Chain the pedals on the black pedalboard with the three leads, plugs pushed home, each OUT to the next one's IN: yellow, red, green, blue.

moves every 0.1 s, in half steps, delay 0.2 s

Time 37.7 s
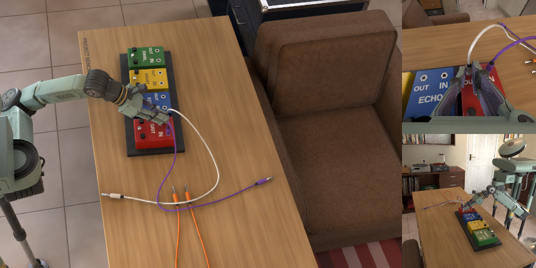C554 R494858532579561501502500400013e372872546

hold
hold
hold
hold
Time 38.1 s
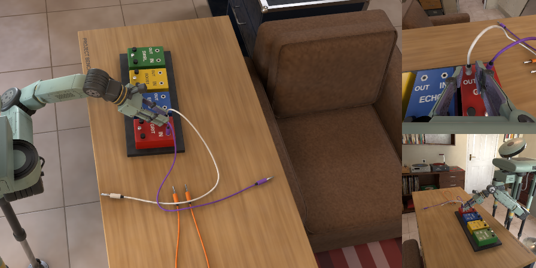C554 R493857532579561501502500400028e372872546

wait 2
R490494499508506501500
R479486500516512503500
R473476500523516505500
R471472499527520507500
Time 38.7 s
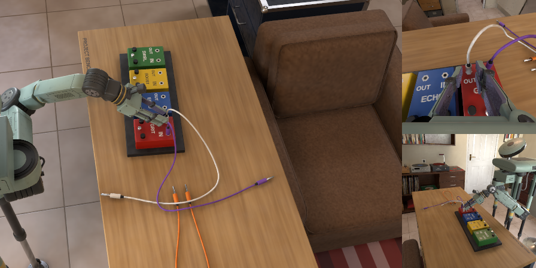C554 R492857531579561501499504400028e372872546

R474470496530522510500
R481468494530522510500
R488468492530524510500
R493468489529524507500
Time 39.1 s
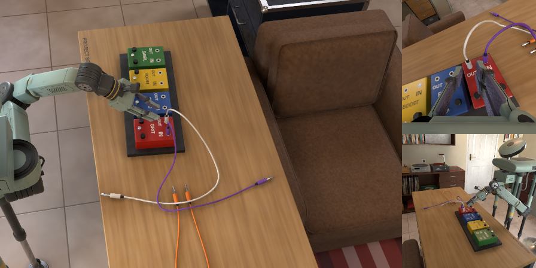C554 R486851531576565503484524404028e369865547

R500470487531524508500
R504470487530524510500
R509470486529524509500
R514470483527526509500
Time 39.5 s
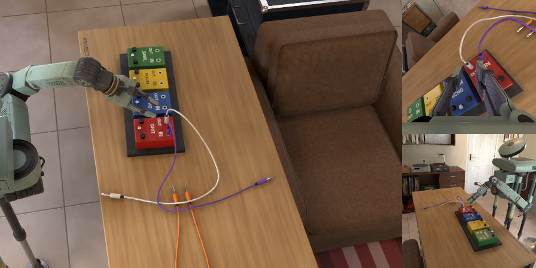C554 R485844529572569505466543416028e370855548

R520472483529526509500
R525472481529526509500
R528474479528526511500
R532474479528526511500
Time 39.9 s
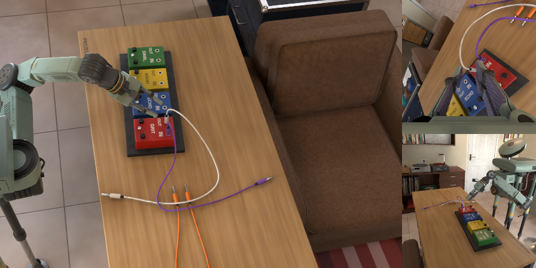C554 R489838525568573507448555435028e376845550

R539476477529528509500
R541478475527528509500
R543480476524526510500
R548480474526526510500
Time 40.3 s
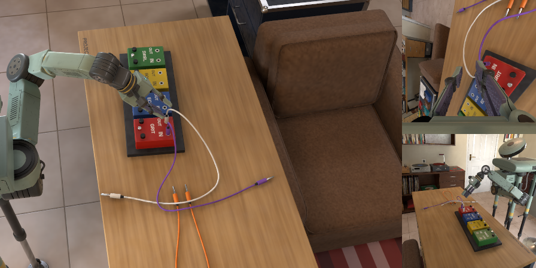C554 R496832520564576509433562459028e387834551

R553482473526528510500
R555484473524528510500
R557486472524528510500
R562488470524528510500
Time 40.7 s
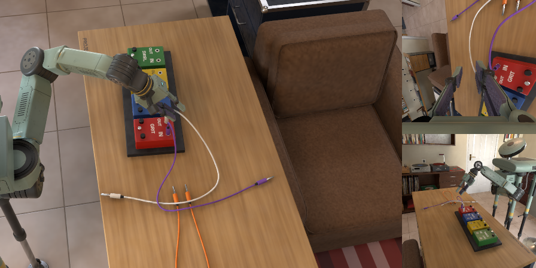C554 R506828515560580511422561485028e400824549

R567492467524530512500
R569496468524530512500
R571498468524530512500
R571500468522530509500
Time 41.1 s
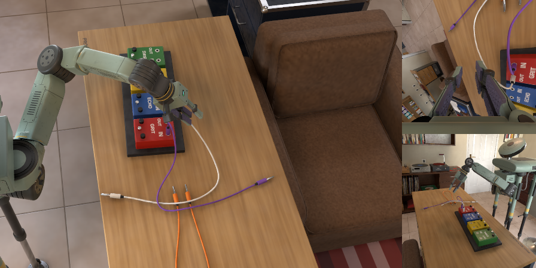C554 R520826509555583512416553513028e415816544

R574504467522530509500e581494463
R578510466522530511500e593512460
R578516466520530511500e587514457
R581522465520532511500
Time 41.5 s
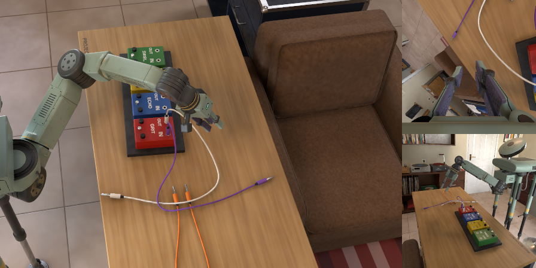C554 R536826502551585514418542539028e432812536

R581528465522532511500
R581534465521532513500
R576546468519530512500
R572556471517530512500
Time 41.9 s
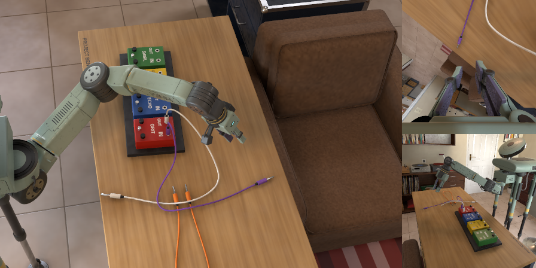C554 R553831494545588516427526563028e450813526

R567570473517532512500
R563582474517532512500
R546586481516528509500
R529582488510522507500
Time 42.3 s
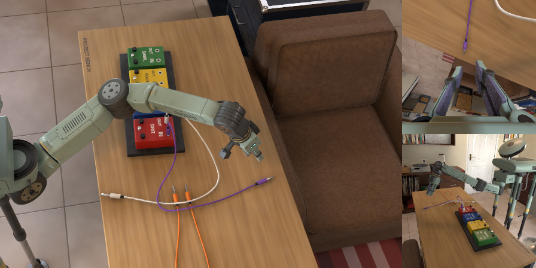C554 R568844488540590518442510581028e463817513

R514564496507516504500
R507542498504510501500
R501522498502504501500
R500510500
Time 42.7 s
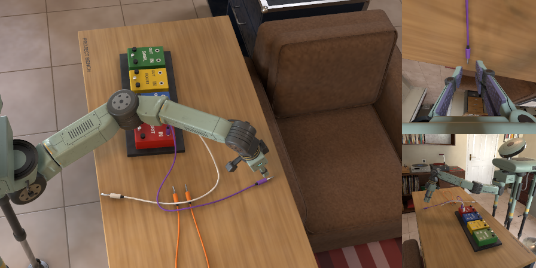C554 R573859486538591519454501589028e469824509

hold
hold
hold
R501518498
R501536496
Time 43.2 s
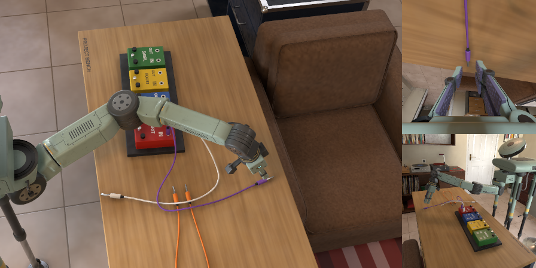C554 R573861486538591519455500589028e469825510

R501552496
R501554498502498501500
R501546498
R501530498
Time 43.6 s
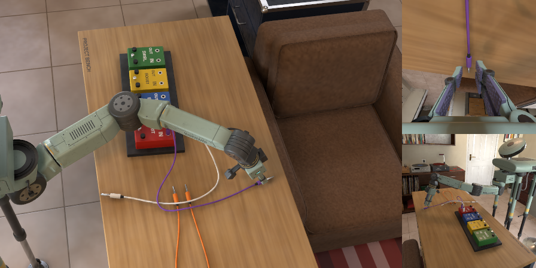C554 R574869485538591519455500589028e470828511

R499518502
R499508502
hold
R500502500498500499472
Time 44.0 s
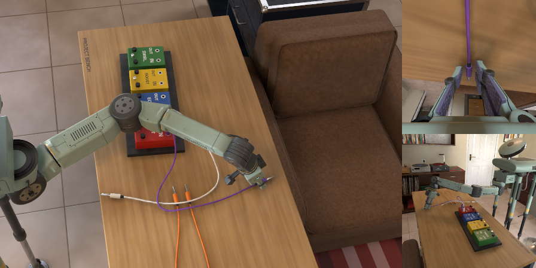C554 R574875485538590520454499589028e470831512

hold
R501502498
hold
hold
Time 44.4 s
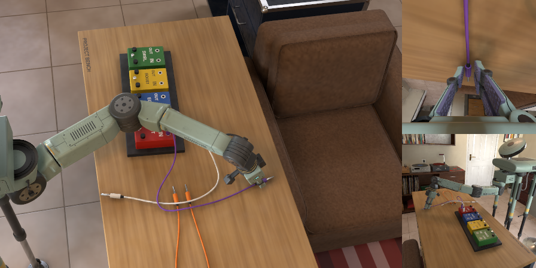C554 R573875485538591519454500589018e470831512

R500500500
hold
hold
hold
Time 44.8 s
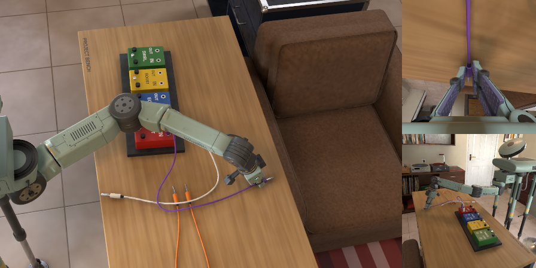C554 R574875485538591519454500589013e470831512

hold
R501472498499494497500
R499442497496488494500e497482497
R493414502491480489500
R487406508488472486500
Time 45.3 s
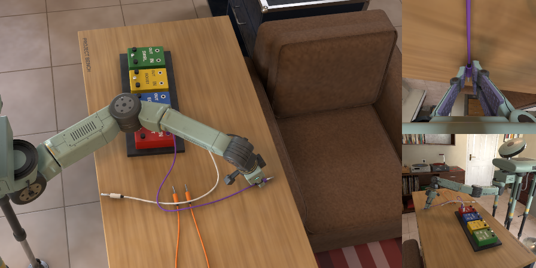C554 R574874485538590519453501588012e470830512

R481408513484470484500
R477416520484468484500
R472426527484468484500
R470436528482468484500
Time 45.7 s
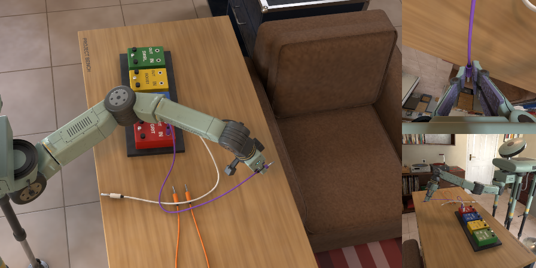C554 R571855486543588519439513578012e466823513

R466446533482468484500
R465452537482470484500
R462458538480470483500
R462462540480470483500
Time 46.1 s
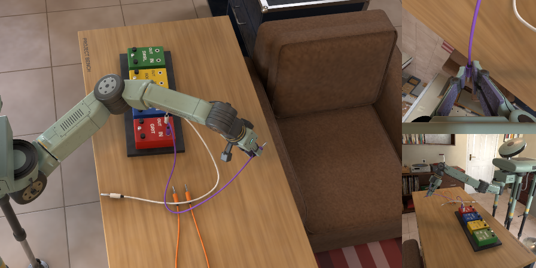C554 R565841492549585519425530559012e459818520

R461466544480470483500
R461470544480472485500e456510538
R460474546478472484500
R457478549478472484500
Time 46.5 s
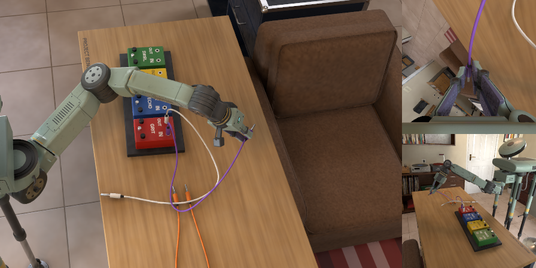C554 R556832500556581519420548536012e448816529

R456480551478472484500
R456482553478472484500
R454486552476472484500
R453488554476472484500
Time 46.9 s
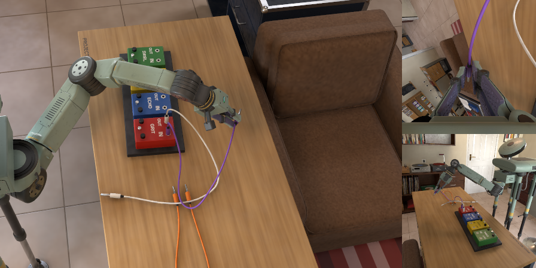C554 R547827511562576518421561510012e437819537

R453490556476474484500
R453492556473476485500
R452494558473476485500
R451496560473474485500
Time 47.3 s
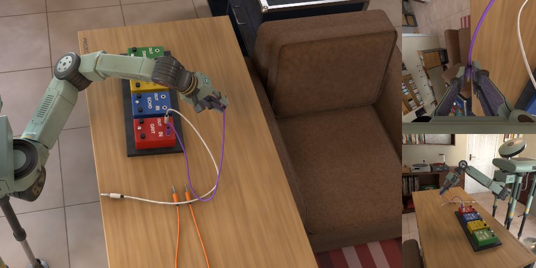C554 R537824522567572518430570484012e425824544

R451498560474476483500
R451500560474476483500e446548518
R449504559473476485500
R451504560473478485500
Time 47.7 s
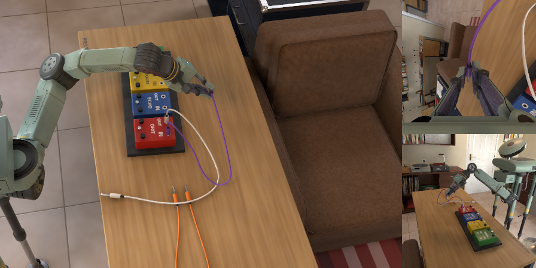C554 R527823535572567517444571458012e412832550

R451506560471478485500
R449510561471478485500
R449514561471480485500
R449514561469480484500
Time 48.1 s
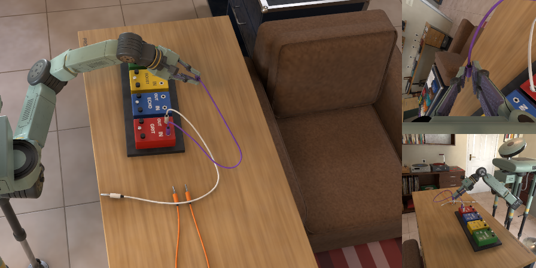C554 R516824547577561517461566436012e400843552

R449518559469480486500
R449520561469480486500
R452524558469482486500
R453528556469482484500
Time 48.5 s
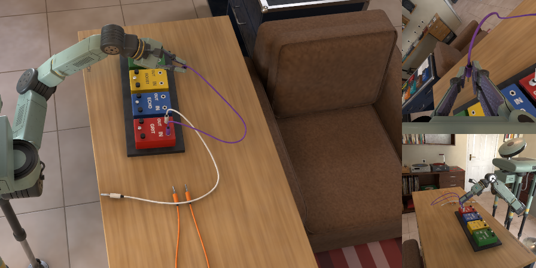C554 R505827560581556516479553418012e389855552

R455530555469482484500
R455534555469482486500
R459540550467482485500
R463544545467484485500
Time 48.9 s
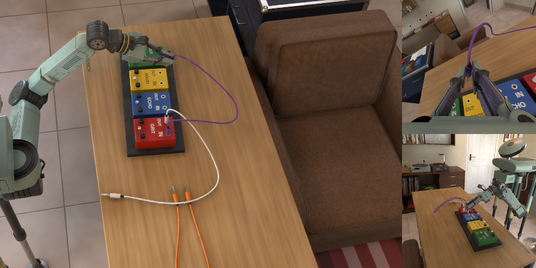C554 R495833572586550515496534406012e381867549

R472544535471486486500
R481542527474488490500
R488532517481492494500
R493522510489494496500
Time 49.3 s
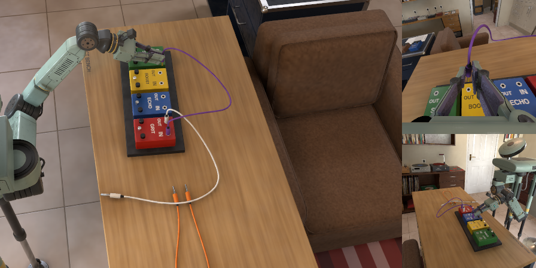C554 R487842582589543514510511401012e376879545

R497512503494496498500
R499506502
R500502500
hold
